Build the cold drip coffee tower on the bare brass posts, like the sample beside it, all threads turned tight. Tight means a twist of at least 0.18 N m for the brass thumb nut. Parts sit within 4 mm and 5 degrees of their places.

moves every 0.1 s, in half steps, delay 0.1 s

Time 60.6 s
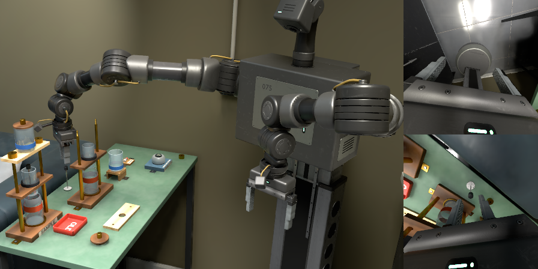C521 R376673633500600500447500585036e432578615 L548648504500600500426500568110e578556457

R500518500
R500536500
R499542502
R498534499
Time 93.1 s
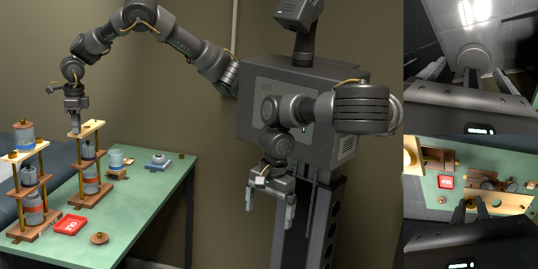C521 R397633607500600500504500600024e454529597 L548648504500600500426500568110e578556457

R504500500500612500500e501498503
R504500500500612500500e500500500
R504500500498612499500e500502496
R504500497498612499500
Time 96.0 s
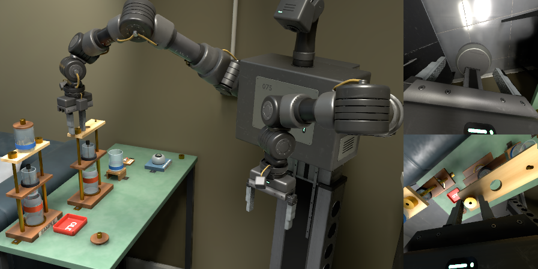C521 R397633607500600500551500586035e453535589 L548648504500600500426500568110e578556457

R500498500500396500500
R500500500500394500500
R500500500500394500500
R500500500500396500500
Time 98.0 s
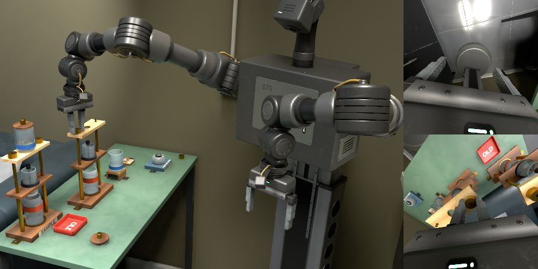C521 R397633607500600500432500427024e451546581 L548648504500600500426500568110e579556457

R502500501500508500500
R502500501500548500500
R502500501500590500500e505476512
R502500501500608500500
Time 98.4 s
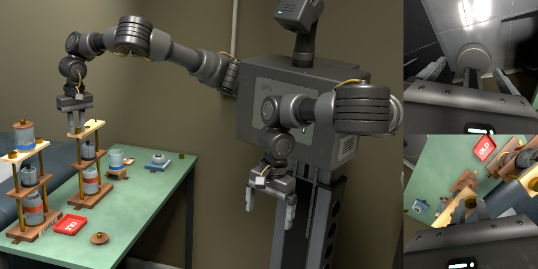C521 R397633607500600500416500446024e451546581 L548648504500600500426500568110e579556457

R502500501500610500500
R502500501500610500500
R502500501498612499500e506472523
R502500501498614499500
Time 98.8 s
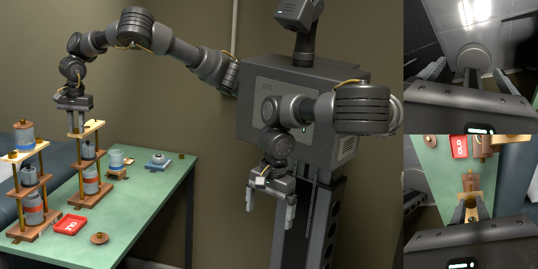C521 R397633607500600500403500525024e452540584 L548648504500600500426500568110e578556457

R502500501500612500500
R504500502498614499500
R504500500498612499500e504474529
R504500500500614500500
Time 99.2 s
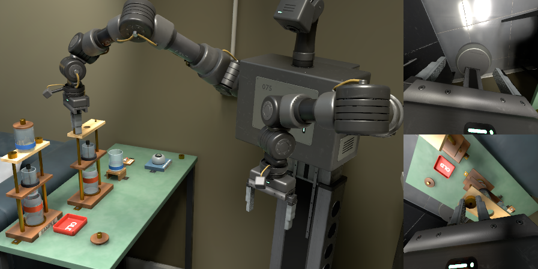C521 R397633607499600500454500589024e453535589 L548648504500600500426500568110e578556457

R504500500498612499500
R504500500498612499500
R504500500498612499500
R504500500498612499500
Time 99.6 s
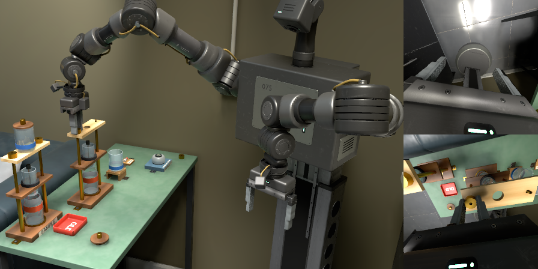C521 R397633607499600500535500594024e454531594 L548648504500600500426500568110e578556457

R503500499498612499500e501494512
R503500499498612499500e499500502
R503500499498612499500e499500502
R503500499498612499500e500498504
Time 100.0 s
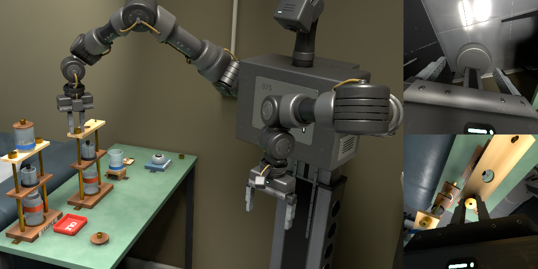C521 R397633607500600500593500537024e454529597 L548648504500600500426500568110e578556457

R503500499498612499500e500498504
R503500499498614499500e500498504
R503500499498606499500
R503500499498566499500
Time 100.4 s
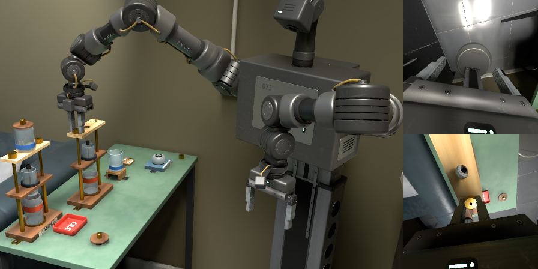C521 R397633607500600500590500456024e454529597 L548648504500600500426500568110e578556457

R503500499498524499500
hold
hold
R503500499500498500511
hold
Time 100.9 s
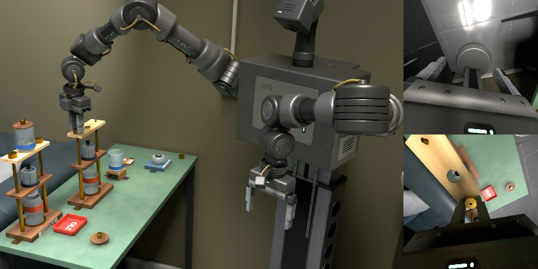C521 R397633607500600500579500439024e454528599 L548648504500600500426500568110e578556457

hold
hold
R500498500500494500500
R498500499500456500500
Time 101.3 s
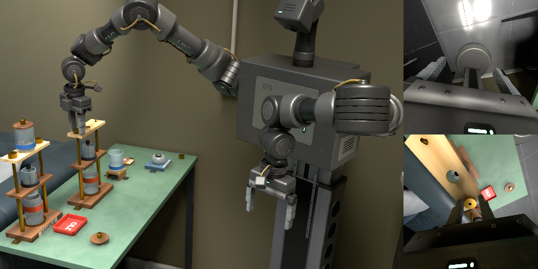C521 R398633607500600500580500439035e454528599 L548648504500600500426500568110e578556457

R500500500500416500500
R500500500500398500500
R500498500500396500500
R500500500500396500500
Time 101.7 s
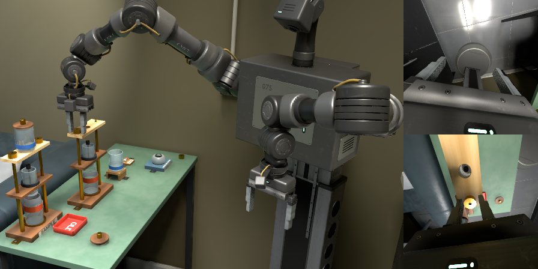C521 R397633607500600500599500486035e454530595 L548648504500600500426500568110e578556457

R500500500500396500500
R500500500500394500500
R500500500500396500500
R500500500500394500500
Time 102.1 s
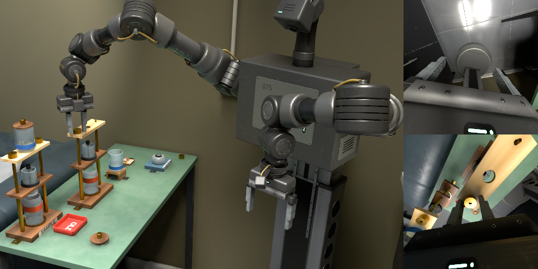C521 R397633607500600500580500560035e453535589 L548648504500600500426500568110e578556457

R500500500500394500500
R502500501500396500500
R500498500500396500500
R500500500498396499500
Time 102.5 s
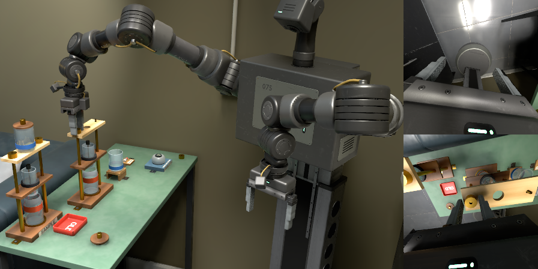C521 R397633607500600500514500599035e452540584 L548648504500600500426500568110e578556457

R500500500498396499500e496518491
R501500503500394500500
R502500501499394502500
R500500500500396500500e496512494
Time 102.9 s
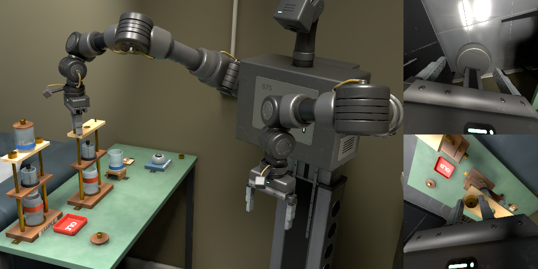C521 R397633607500600500440500580035e451544582 L548648504500600500426500568110e578556457

R500500500500396500500e498504499
R500500500500396500500e501496503
R500500500500396500500
R500498500500396500500e501496503
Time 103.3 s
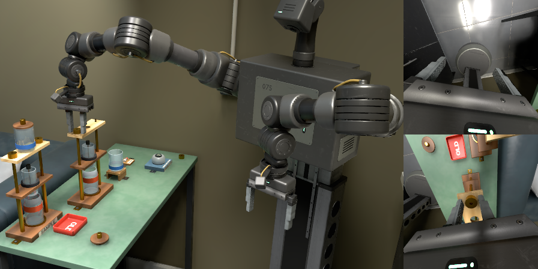C521 R397633607500600500401500514035e451546581 L548648504500600500426500568110e578556457

R500500500500394500500
R502498501500394500500e502496501
R502500501500402500500
R500500500500438500500
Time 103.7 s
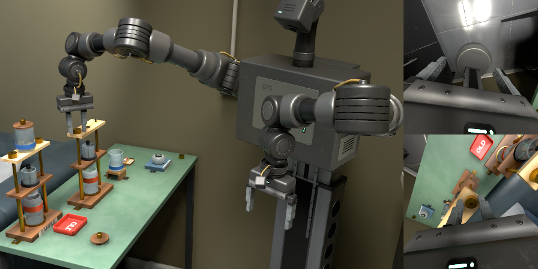C521 R397633607500600500420500440035e451546580 L548648504500600500426500568110e578556457

R500500500500478500500
hold
R500500500500500500465
hold
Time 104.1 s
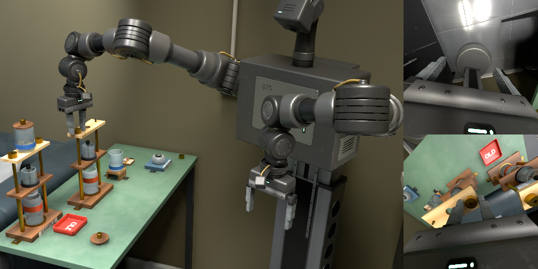C521 R397633607500600500439500420035e451547580 L548648504500600500426500568110e578556457

hold
hold
R502500501500508500500
R502500501500548500500e505482507
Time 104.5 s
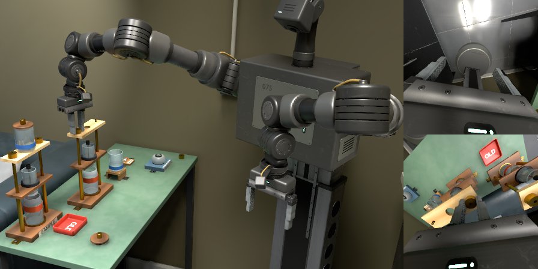C521 R397633607500600500440500420024e451547580 L548648504500600500426500568110e578556457

R502500501500588500500
R502500501500608500500
R502500501500612500500
R502500501500614500500
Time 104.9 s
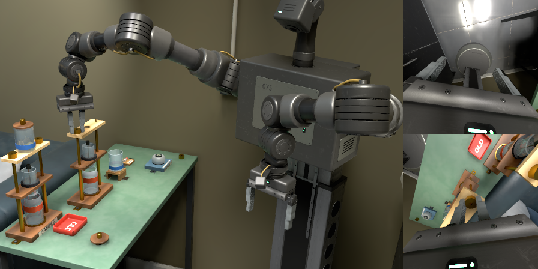C521 R397633607500600500407500462024e452543582 L548648504500600500426500568110e578556457

R502500501498612499500e506470523
R502500501498614499500
R502500501498614499500
R504500502498614499500
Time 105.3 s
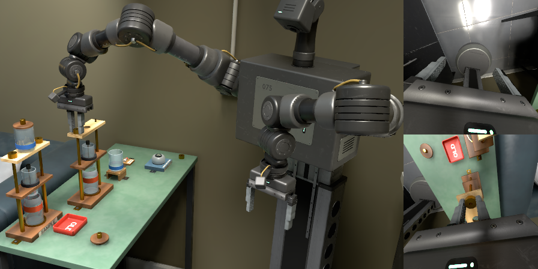C521 R397633607500600500410500544024e453538586 L548648504500600500426500568110e578556457

R504500500500612500500
R504500500500614500500e505474530
R504500500498614499500
R504500500498612499500
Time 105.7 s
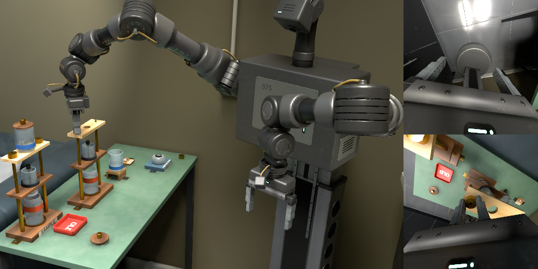C521 R397633607500600500474500596024e454533591 L548648504500600500426500568110e578556457

R504500500498612499500
R504500500498612499500
R504500500498608499500e499492515
R503500499498578499500
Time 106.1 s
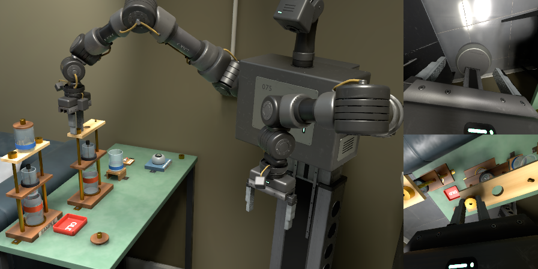C521 R397633607500600500553500585024e454529597 L548648504500600500426500568110e578556457

R503500499498546499500e500500500
R503500499498532499500
R503500499498528499500e499502497
R503500499500528500500
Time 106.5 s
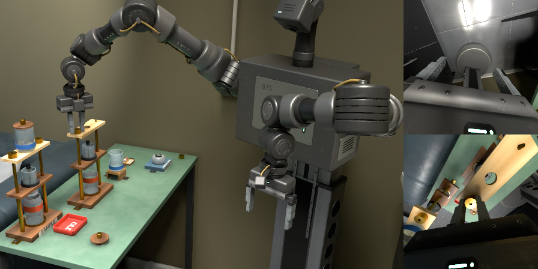C521 R397633607500600500584500554024e454529597 L548648504500600500426500568110e578556457

R500498500500494500500e501498503
hold
hold
R500498500500498500500
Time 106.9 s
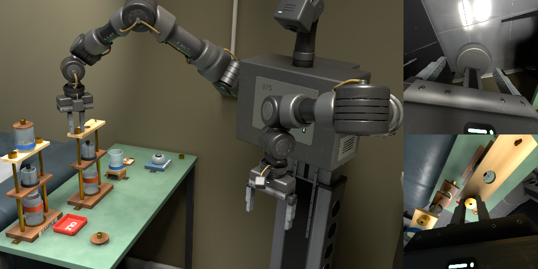C521 R397633607500600500586500552024e454529598 L548648504500600500426500568110e578556457

hold
R500498500500498500522
hold
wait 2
R502500501
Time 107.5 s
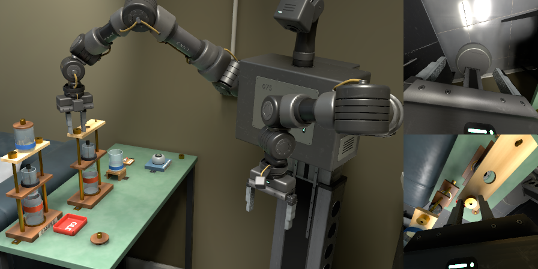C521 R397633607500600500585500552041e454529598 L548648504500600500426500568110e578556457

hold
R500496500
R500474500
R507454504
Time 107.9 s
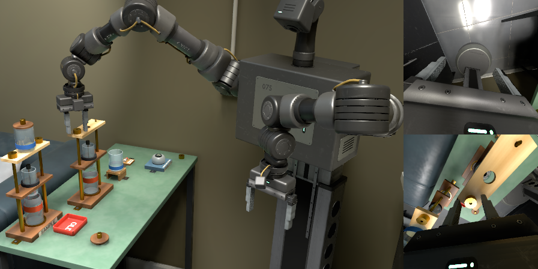C521 R397632607500600500585500552046e454529598 L548648504500600500426500568110e578556457

R530446520500504500500
R555454537502506501500
R572480552504510502500
R577508561504516502500
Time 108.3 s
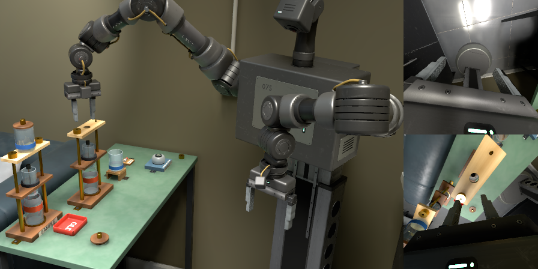C521 R405622613499600501587501550046e461521598 L548648504500600500426500568110e578556457

R575526565504522502500
R571532567506528501500e510490503
R570536571508530502500e501498507
R570540571508532502500e491504509
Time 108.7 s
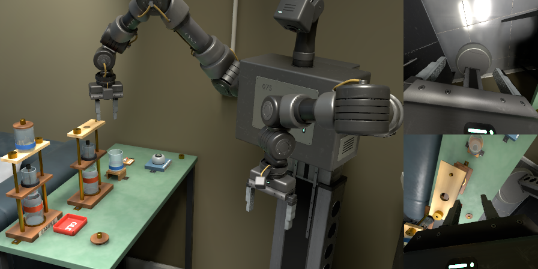C521 R421628627498600504594501533046e466517598 L548648504500600500426500568110e578556457

R570542571509532500500e482512513
R564542573509532500500e475516519
R562546573509532500500e467522526
R562546573509532500500e463528533
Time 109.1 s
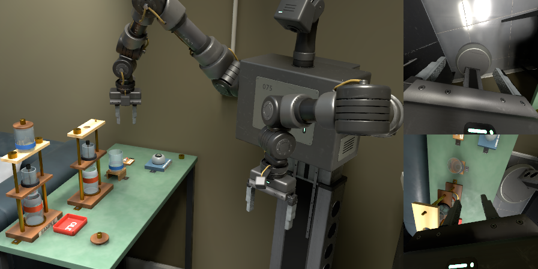C521 R435637643498599511600501510046e462519601 L548648504500600500426500568110e578556457

R561548575510532498500e460534540
R559548574510532498500e456538547
R557548573510532498500
R555548577510532498500
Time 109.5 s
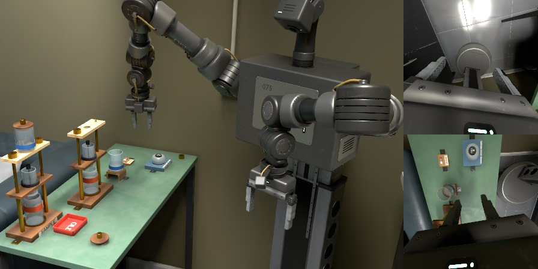C521 R448647659502598517599500486046e453526610 L548648504500600500426500568110e579556457

R552550575508532497500
R551552577508532497500e462556575
R551554577508532497500
R551554577508532497500
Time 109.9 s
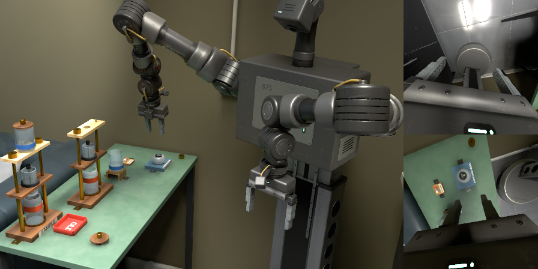C521 R459659676509597522593500462046e444537624 L548648504500600500426500568110e578556457

R548554578508532497500
R545556576507532495500
R541558574507530495500e494564580
R542560573506528496500
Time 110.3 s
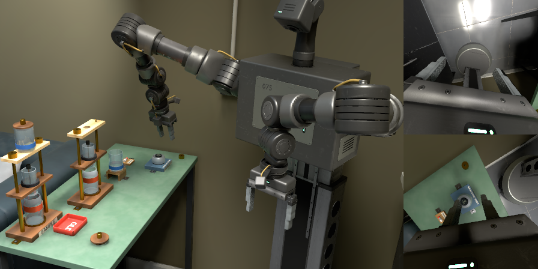C521 R469671692518595524581500441046e439552641 L548648504500600500426500568110e578556457

R540562572504522497500
R536562567504516497500
R530562556504512497500
R523558543
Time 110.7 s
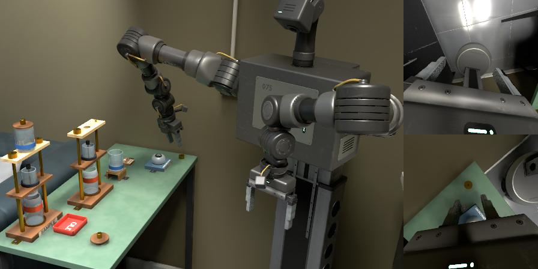C521 R477685708524594524571500429046e440566659 L548648504500600500426500568110e578556457

R517548529500502500500
R512536515
R506518505
hold
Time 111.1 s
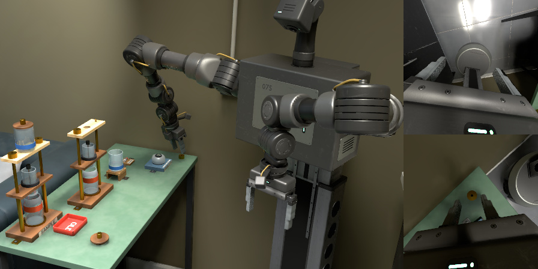C521 R481694713525594523569500428046e443575670 L548648504500600500426500568110e578556457

hold
hold
R500502500
R507518504
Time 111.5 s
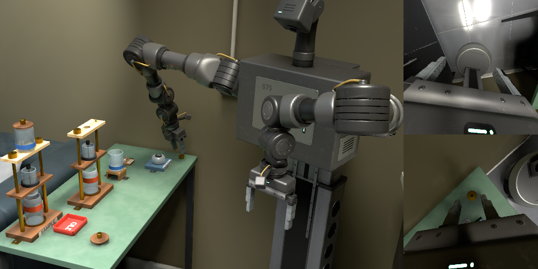C521 R481694713524594523569500428046e444575670 L548648504500600500426500568110e578556457

R513532506
R512536508
R510530507
R505518503502500501500
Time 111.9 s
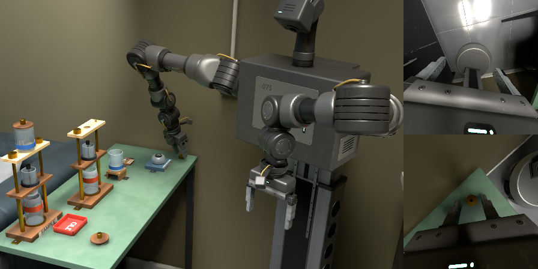C521 R483701714525594523569500428046e446579675 L548648504500600500426500568110e578556457

hold
hold
R500498500500500500460
R502500501500500500460
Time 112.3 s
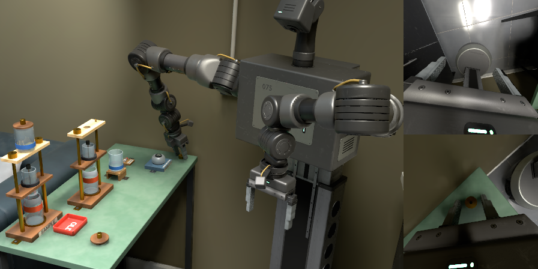C521 R483702715524594524569500428046e447581677 L548648504500600500426500568110e578556457

R502500501500500500460
hold
R500498500500500500468
hold
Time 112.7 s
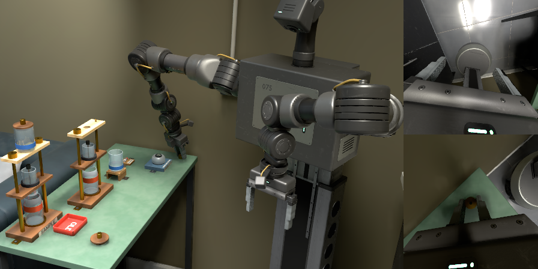C521 R483702715524594524569500428026e447581677 L548648504500600500426500568110e578556457

hold
R500500500
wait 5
R498476499
R494450495500498500500
R482426482500490500500
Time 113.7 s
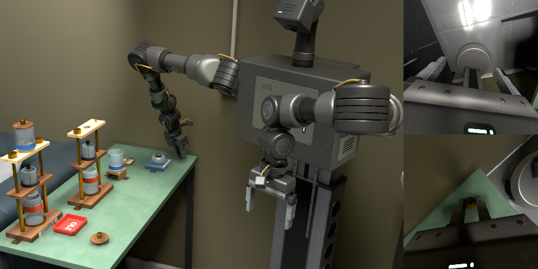C521 R483701715524594524569500428026e446580675 L548648504500600500426500568110e578556457

R471412470500482500500
R458412459500468500500
R451416455500456500500
R446422452500446500500
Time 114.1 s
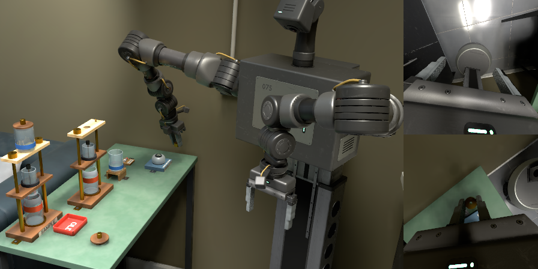C521 R477683709520594527579501438026e440568659 L548648504500600500426500568110e578556457

R443424449500440500500
R440428445500438500500e502430416
R438430442500436500500e513428421
R439432443500436500500e519430427
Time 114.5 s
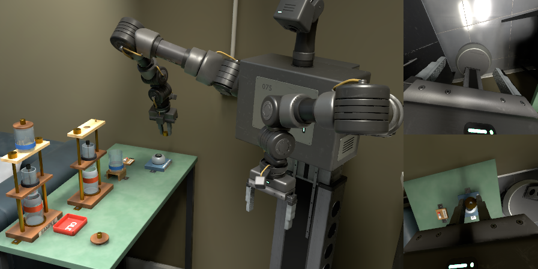C521 R464667697507594533597501478026e438553640 L548648504500600500426500568110e578556457

R438432442500434500500e526430430
R435434438500434500500e534428437
R436438436500436500500e540432442
R435438434500436500500e544434448
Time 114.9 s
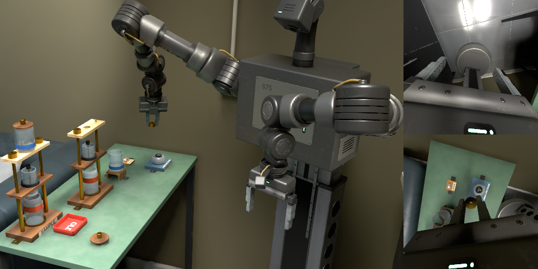C521 R451652685491594533597501526026e443538624 L548648504500600500426500568110e578556457

R432438435500436500500e548436454
R435440434500436500500
R433442433498436499500
R432444430498436499500
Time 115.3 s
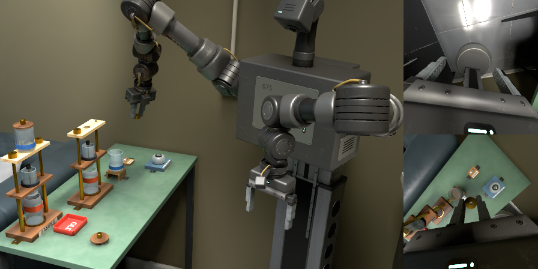C521 R437639670477594525573500568026e454524613 L548648504500600500426500568110e578556457

R431446427500436500500
R433450428499438502500e538466486
R431452427499442502500e534472490
R431458427499452502500e521486481
